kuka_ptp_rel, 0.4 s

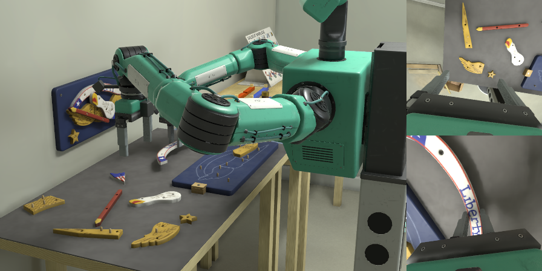R joints 93 37 -105 91 -87 77 -25, 635 -197 40, -1 0 -100, 98 -20 -1, 26. L joints 137 76 -120 118 107 -99 41, 449 410 248, 0 0 -100, 0 -100 0, 110. Torso joints 610. Base. Camera -251 1619 715, 37 -88 -31, -92 -39 0

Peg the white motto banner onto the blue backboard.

R: PTP_REL {A1 5.72, A2 4.60, A3 0.26, A4 15.02, A5 1.63, A6 2.64, A7 11.54}
R: GRIP(0.0)
L: PTP_REL {A1 0.03, A2 -0.11, A3 0.04, A4 -0.11, A5 0.10, A6 -0.06, A7 -0.01}
SET_torso({t1 -1.0})
